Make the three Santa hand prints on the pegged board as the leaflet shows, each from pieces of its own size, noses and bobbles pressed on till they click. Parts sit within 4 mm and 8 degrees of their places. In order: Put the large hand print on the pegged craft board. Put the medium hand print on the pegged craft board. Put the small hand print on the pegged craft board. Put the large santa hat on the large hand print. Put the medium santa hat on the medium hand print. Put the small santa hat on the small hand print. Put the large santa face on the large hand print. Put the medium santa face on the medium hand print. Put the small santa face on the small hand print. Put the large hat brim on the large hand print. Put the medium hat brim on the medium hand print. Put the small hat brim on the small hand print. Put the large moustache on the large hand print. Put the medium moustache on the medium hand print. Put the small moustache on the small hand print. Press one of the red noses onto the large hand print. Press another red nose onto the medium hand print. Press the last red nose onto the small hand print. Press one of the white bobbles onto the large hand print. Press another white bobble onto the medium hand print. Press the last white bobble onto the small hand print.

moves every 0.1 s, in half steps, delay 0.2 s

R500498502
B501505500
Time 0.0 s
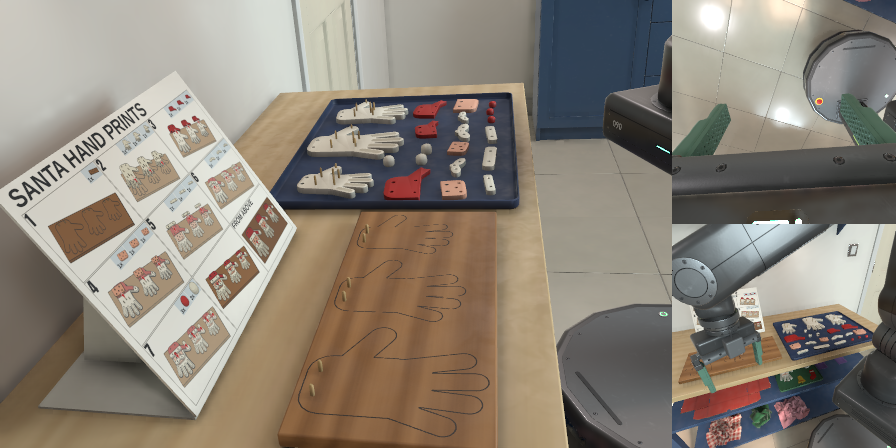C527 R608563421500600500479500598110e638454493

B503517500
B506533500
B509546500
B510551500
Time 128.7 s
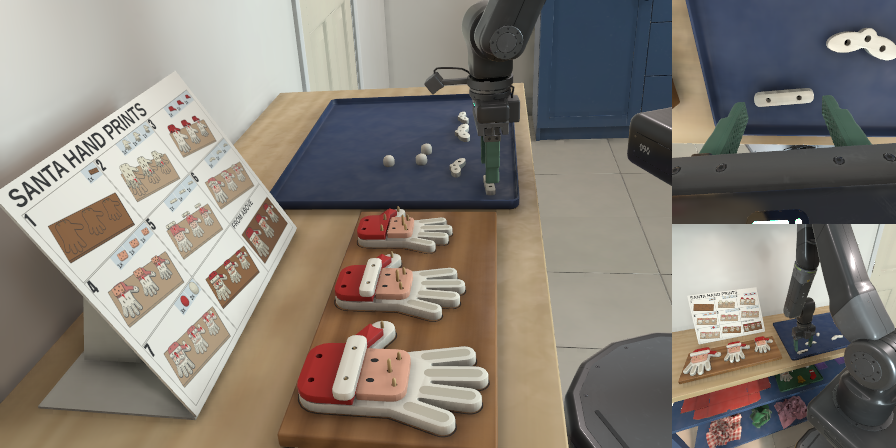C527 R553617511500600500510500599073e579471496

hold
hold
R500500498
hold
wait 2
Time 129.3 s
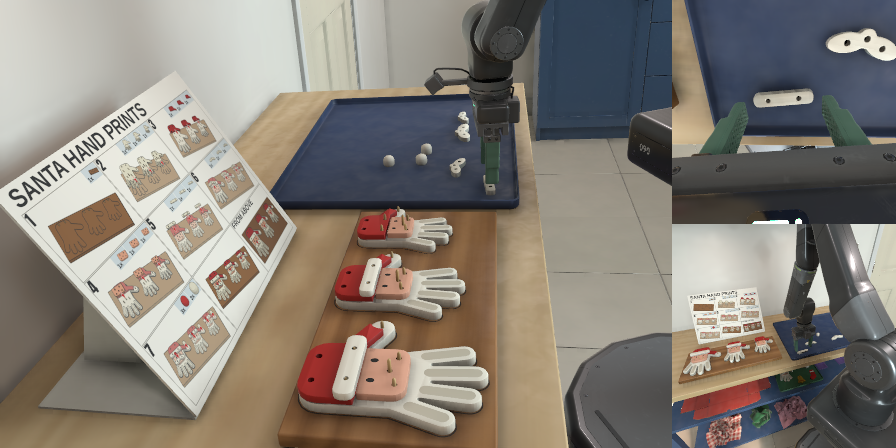C527 R552617511500600500510500599073e579471495

R502512500
R502524500
R502528500
R502524500
R502514500
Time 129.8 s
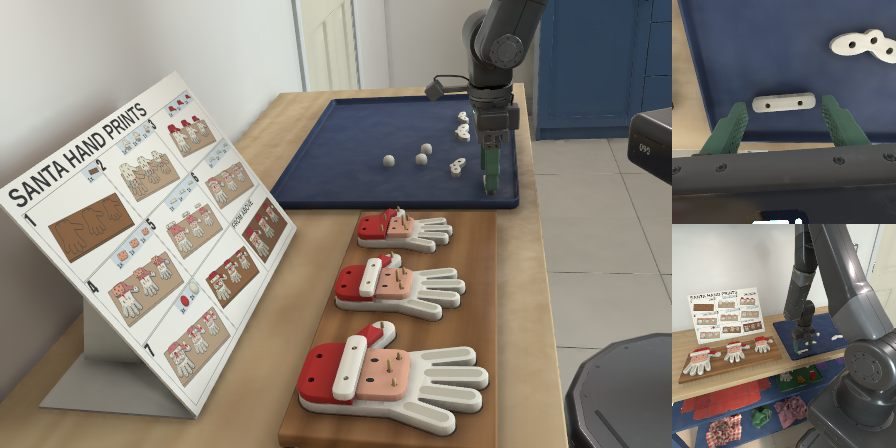C527 R552621511500600500510500599073e576473495

hold
hold
R502498500500500500496
hold
hold
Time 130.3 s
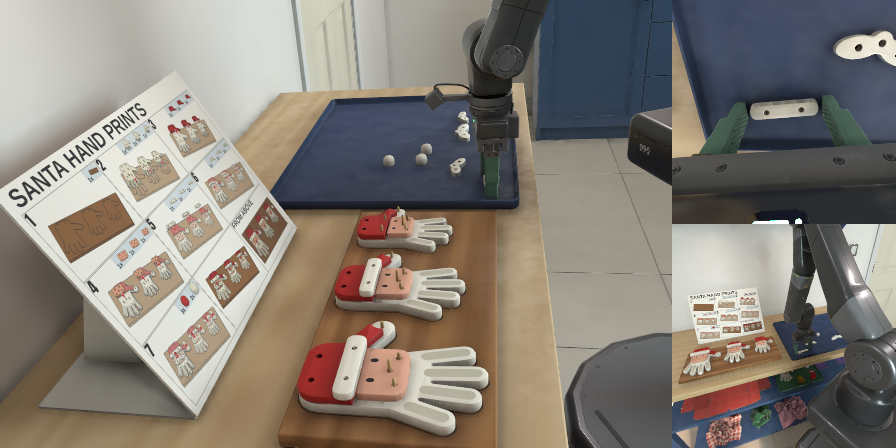C527 R552624511500600500510500599073e573476495

hold
R502500500
R502500500500500500496
hold
R502498500500500500496
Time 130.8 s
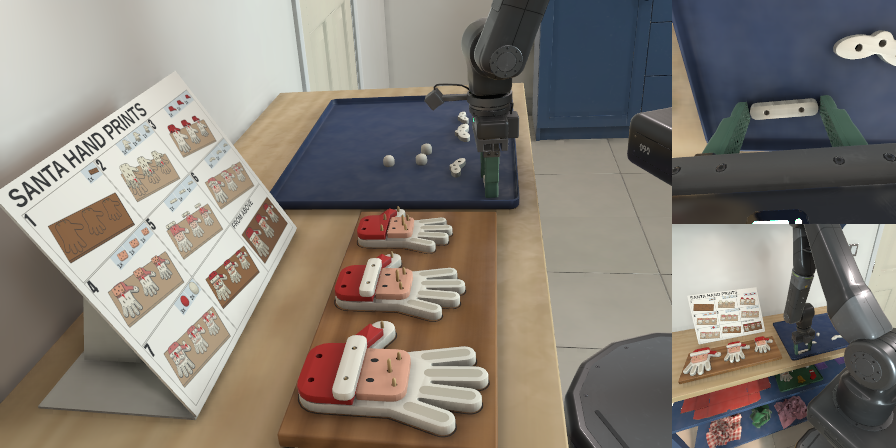C527 R552624511500600500510500599065e573476495

hold
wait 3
R498486496
R489474489
R473468473
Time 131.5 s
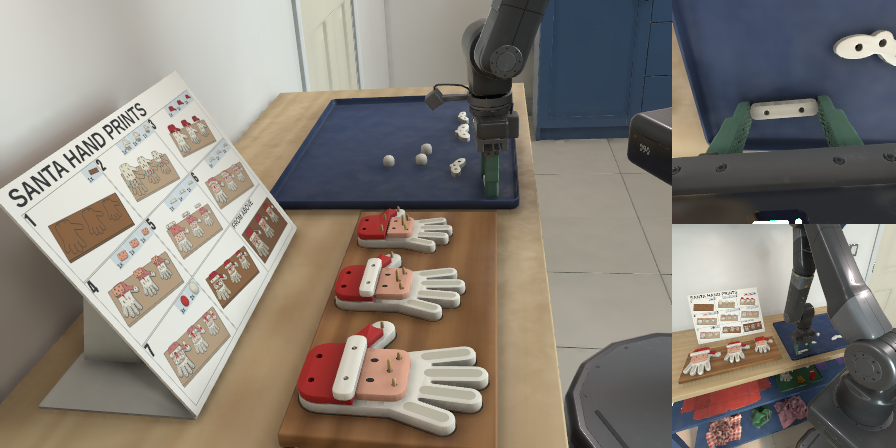C527 R552624511500600500510500599065e573476495

R457468457500502500500
R441470442500504500500
R432474435498504500500
R430478434498504500500
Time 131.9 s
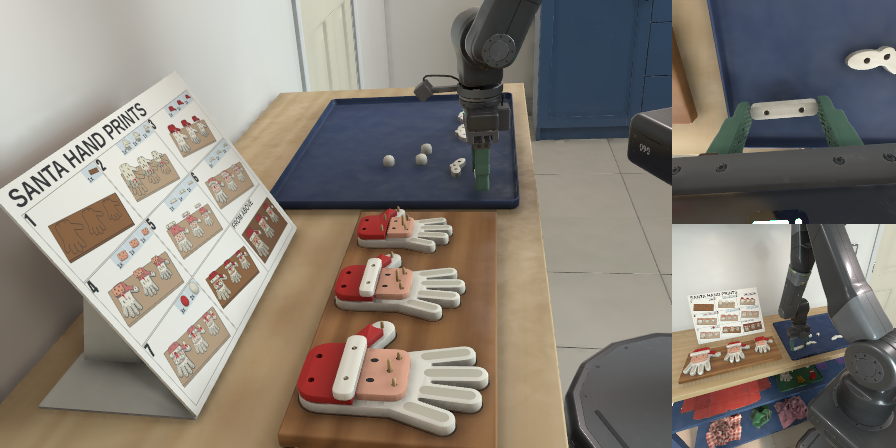C527 R546618506500600500511500599065e577473492

R430478434500506500500
R430478434500506500500
R430480434
R430482434498504502500
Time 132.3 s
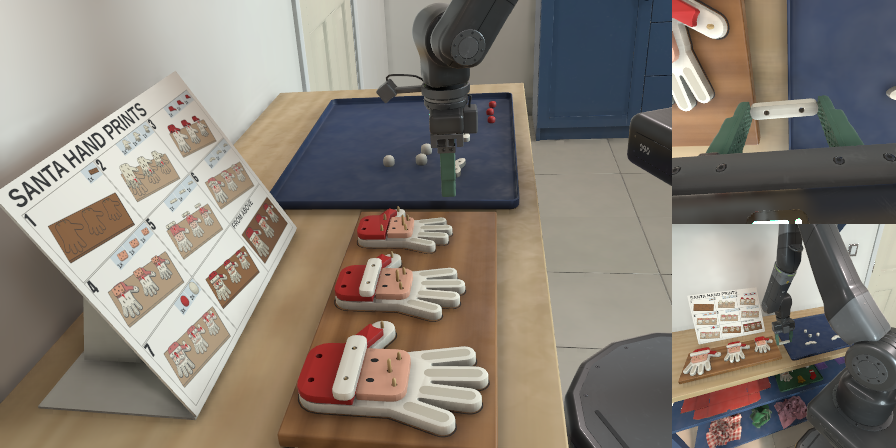C527 R531613491501600500515500599065e577474484

R430482434498506502500
R435488439500506500500
R443498446500504500500
R462510464
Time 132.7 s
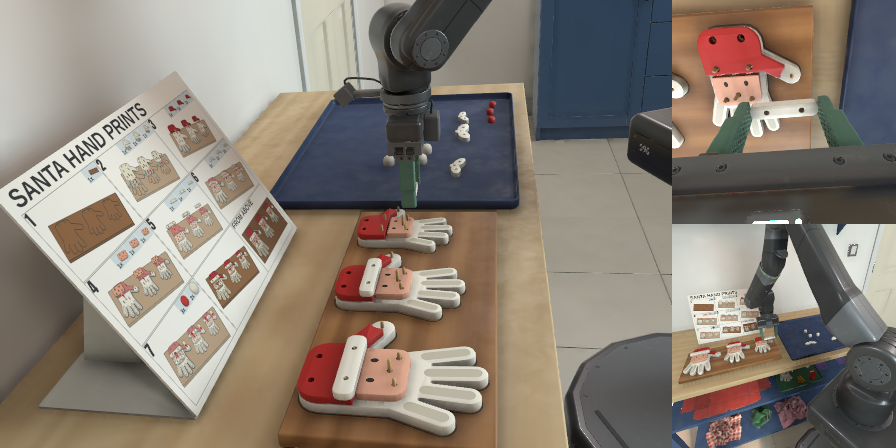C527 R515609477500600500518500598065e574478477

R480514480
R493510493
hold
hold
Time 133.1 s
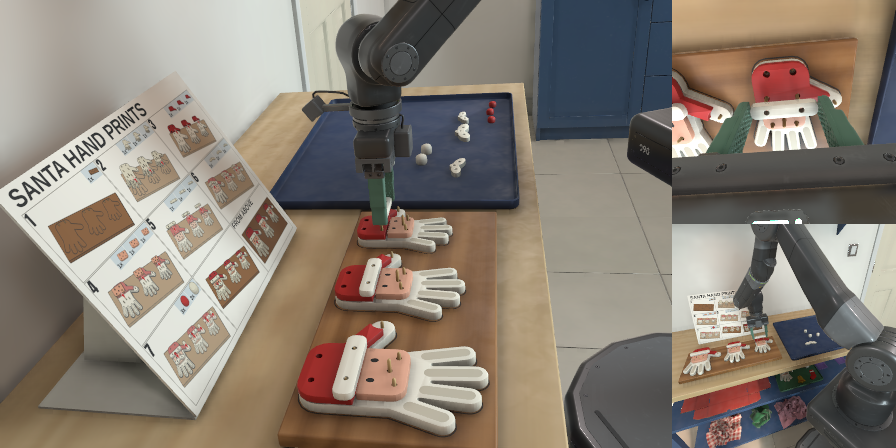C527 R506610469501600500520500598065e569484472

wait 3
R502500502
hold
R502498502
R502498502
hold
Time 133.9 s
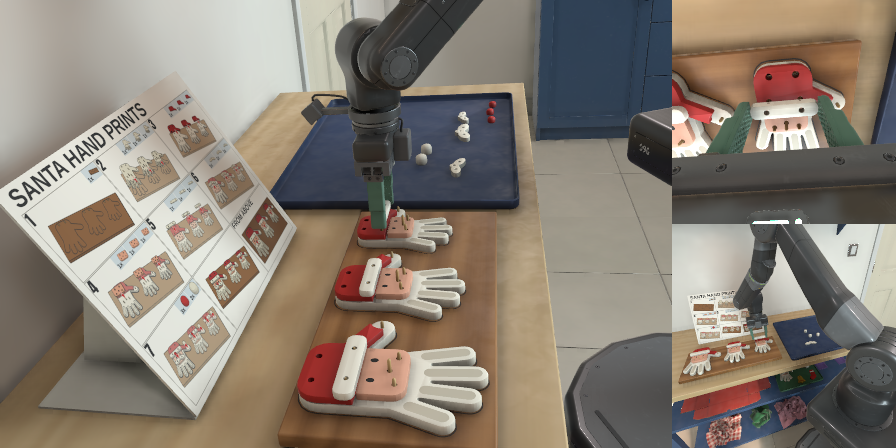C527 R506611468500600500520500598065e569484472

hold
R502506500
R502512500
R502516502
R502514502
R502508502
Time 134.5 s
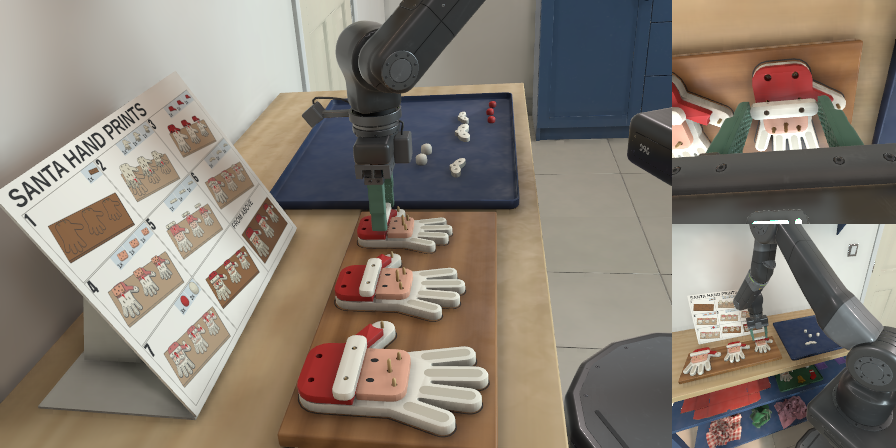C527 R506612468500600500520500598065e568485472

hold
hold
R502500500500500500512
hold
hold
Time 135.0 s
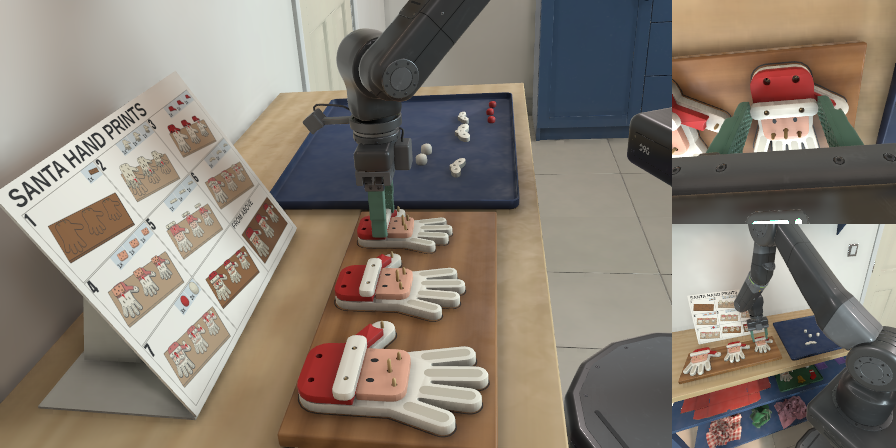C527 R506614468500600500520500598065e567486472

hold
R502496502
R503482506
R506470513500500500513
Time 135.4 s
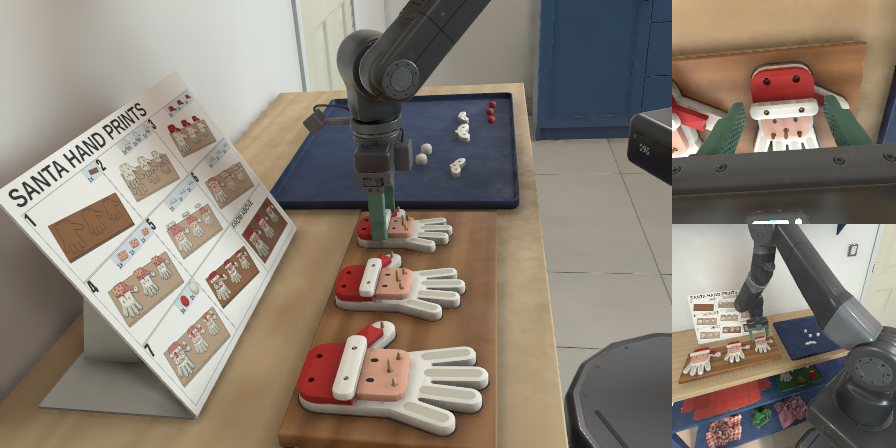C527 R506614468500600500520500598077e567486471

R518470538
R532478567500498500500
R538490588
R543500598500498500500
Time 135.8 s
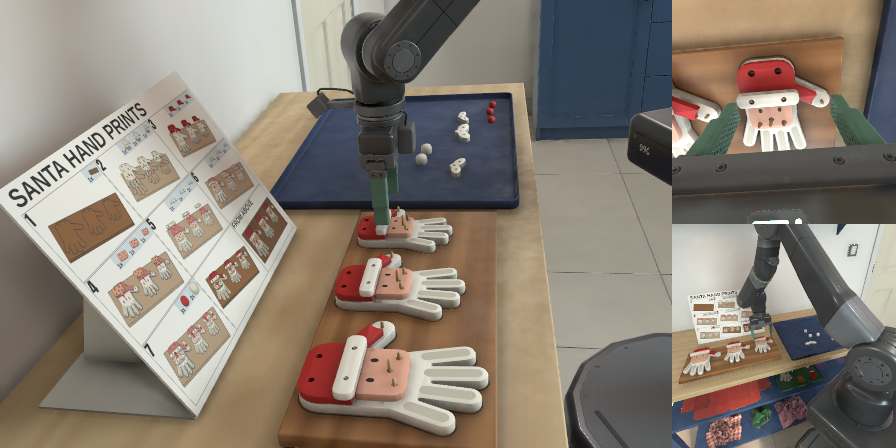C527 R508610472500600500520500598090e570482474

R546504599
R545504597
R545504597500498500500
R546504599
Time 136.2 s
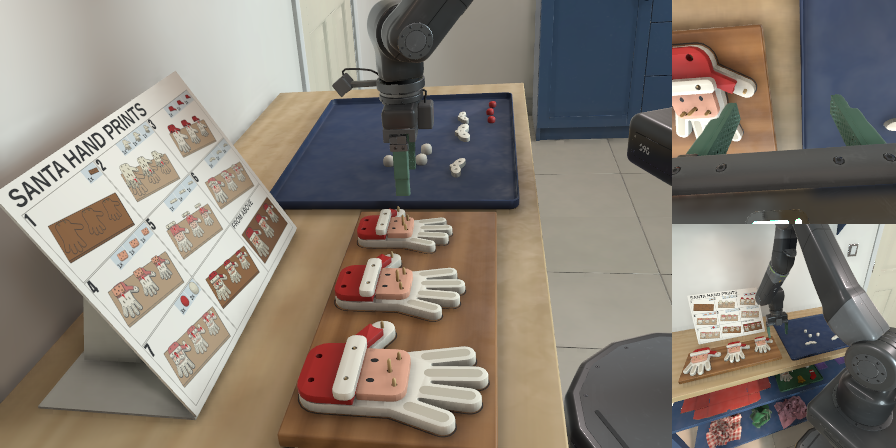C527 R518609495500600500519500598090e573477485

R544504600502498500500
R543506598502498500500
R545506597
R545504597
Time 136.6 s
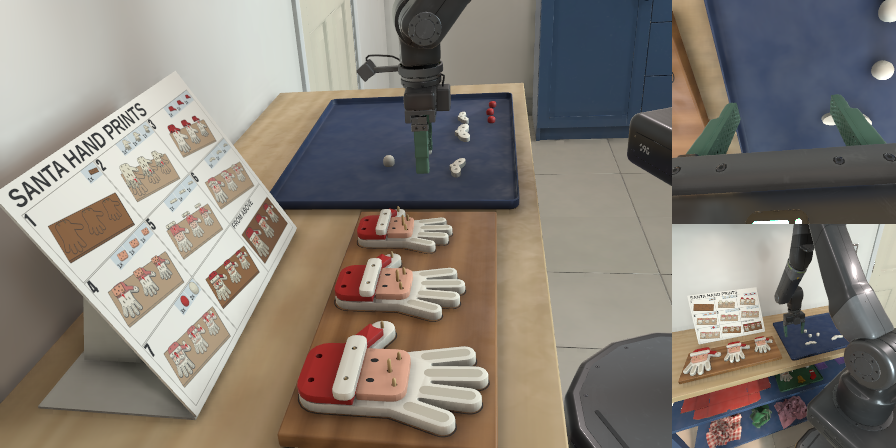C527 R526610514500600499517501598090e575474498

R545504597502498500500
R543506598
R545506597500498500500
R545504597
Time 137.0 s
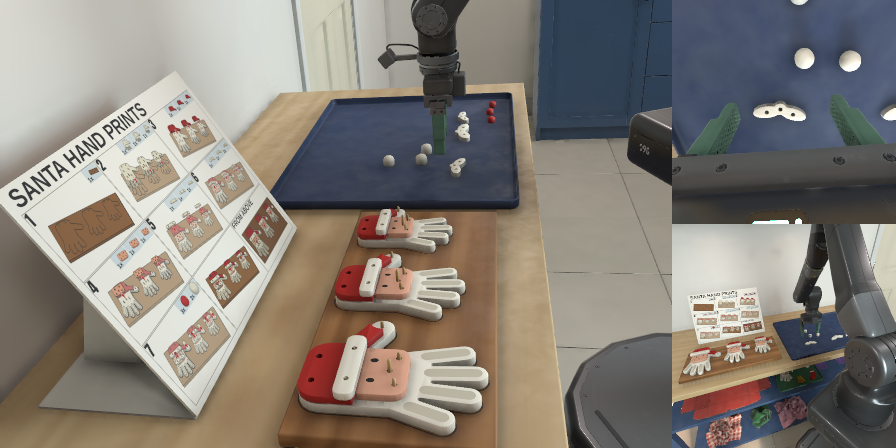C527 R537612538500600500516500599090e577474511

R545504597502498500500
R545506595
R540508588
R535510576
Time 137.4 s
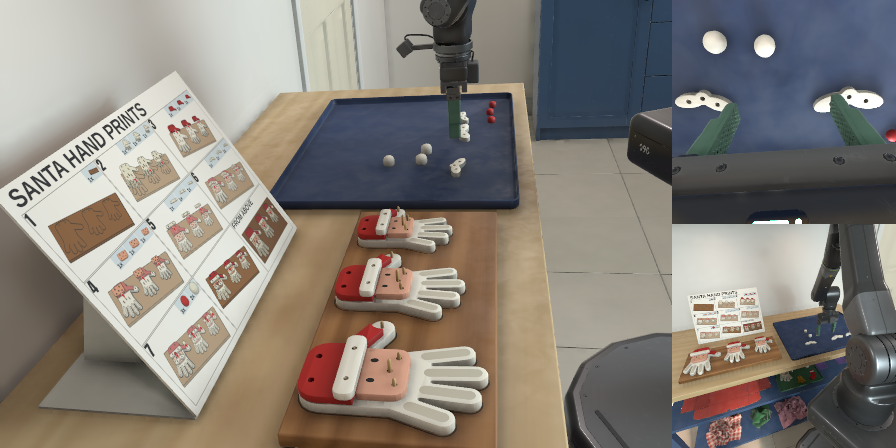C527 R546614559500600499514501599090e580475525

R526514553502498500500
R516516530
R508510513
hold
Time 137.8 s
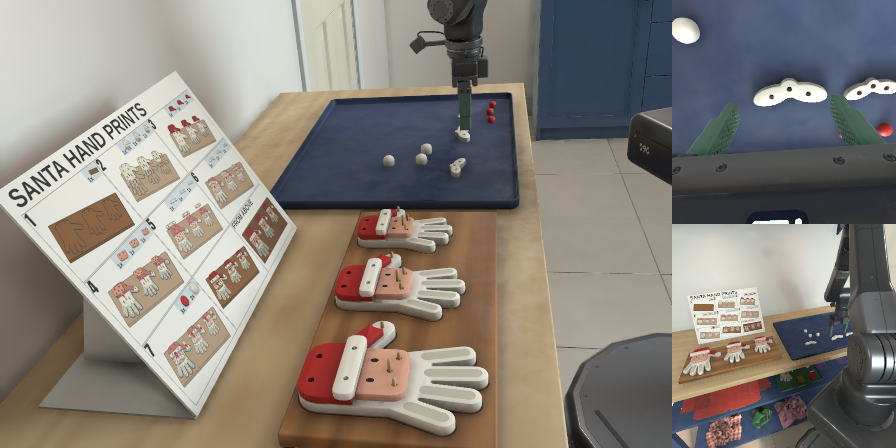C527 R553617574500600500514500599090e582478536

hold
hold
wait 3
R500498496
hold
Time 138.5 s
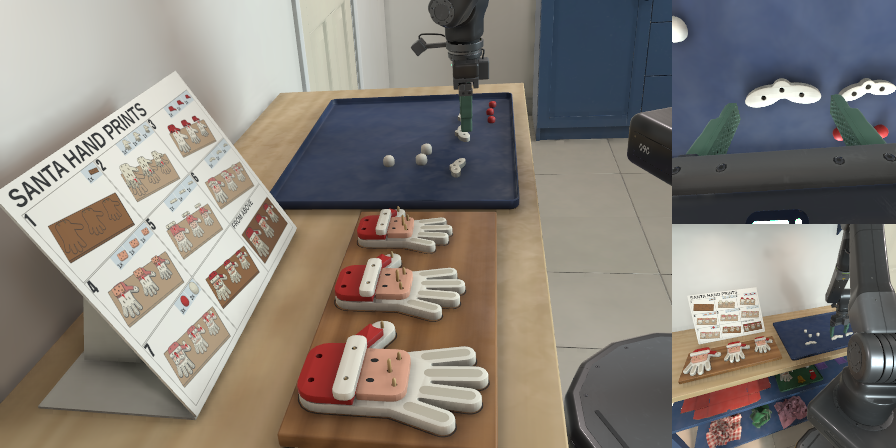C527 R554617575500600500514500599090e582479538

R502498498
hold
hold
R502512500
R502524500
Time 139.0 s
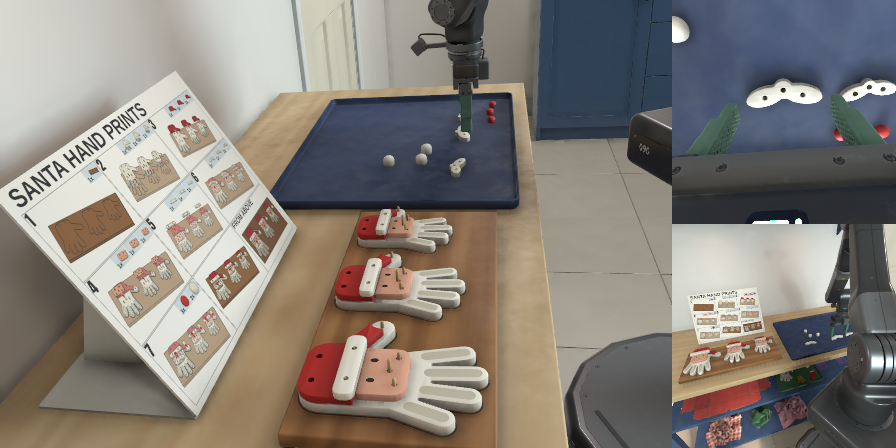C527 R553617575500600500514500599090e582479537

R502528500
R502524498
R502514498
hold
